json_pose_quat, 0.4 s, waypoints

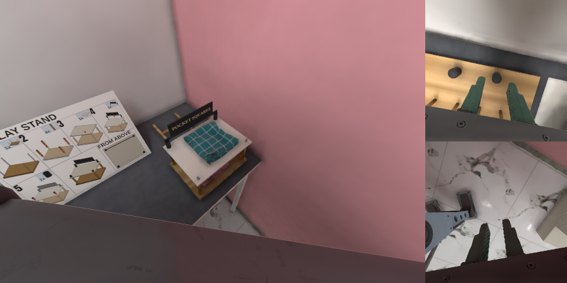R 62 -319 503, 0 0 -100, -1 -100 0, 22. L 217 837 880, 11 13 -98, 76 -65 0, 36. Base. Head 8 50. Camera 143 11 1390, 64 9 -77, 14 -99 0
{"right": {"position": [0.062, -0.319, 0.503], "rotation": [0.001, 1.000, -0.007, 0.000], "gripper": 0.022}, "left": {"position": [0.217, 0.837, 0.880], "rotation": [0.035, -0.906, -0.415, -0.079], "gripper": 0.036}, "base": [0.000, 0.000, 0.000], "head": [0.139, 0.872]}

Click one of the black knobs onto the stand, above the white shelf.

{"left": {"position": [0.220, 0.835, 0.846]}, "head": [0.139, 0.870]}
